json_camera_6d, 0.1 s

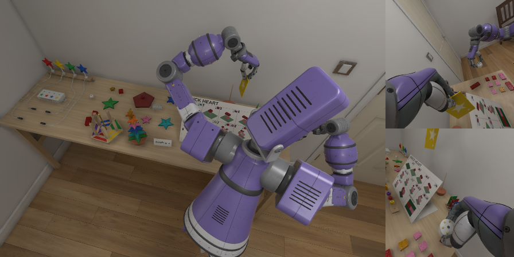R 511 33 1114, -23 63 74, -25 -78 58, 35, tips 16 22 124, 23 72 125, 7 72 125, -10 43 56. L 253 -241 1038, -2 59 81, -99 7 -7, 0, tips 15 -39 124, 24 -53 126, 6 -53 125, -10 -43 55. Base. Camera 1909, 2 -59 -80
{"right": {"position": [0.511, 0.033, 1.114], "rotation": [-0.940, 0.054, -0.336, -0.251, -0.778, 0.576], "gripper": 0.035, "thumb": [0.016, 0.022, 0.124], "index": [0.023, 0.072, 0.125], "middle": [0.007, 0.072, 0.125], "ring": [-0.010, 0.043, 0.056]}, "left": {"position": [0.253, -0.241, 1.038], "rotation": [0.100, 0.802, -0.588, -0.995, 0.070, -0.074], "gripper": 0.000, "thumb": [0.015, -0.039, 0.124], "index": [0.024, -0.053, 0.126], "middle": [0.006, -0.053, 0.125], "ring": [-0.010, -0.043, 0.055]}, "base": [0.000, 0.000, 0.000]}

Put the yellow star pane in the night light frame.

{"right": {"position": [0.511, 0.032, 1.114], "rotation": [-0.940, 0.055, -0.336, -0.251, -0.778, 0.577], "gripper": 0.020, "thumb": [0.017, 0.038, 0.121], "index": [0.022, 0.062, 0.123], "middle": [0.006, 0.064, 0.123], "ring": [-0.010, 0.043, 0.056]}, "left": {"position": [0.253, -0.241, 1.038], "rotation": [0.100, 0.802, -0.589, -0.995, 0.071, -0.073], "gripper": 0.000, "thumb": [0.016, -0.049, 0.121], "index": [0.023, -0.048, 0.124], "middle": [0.006, -0.048, 0.123], "ring": [-0.010, -0.043, 0.056]}, "base": [-0.017, 0.026, 0.005]}
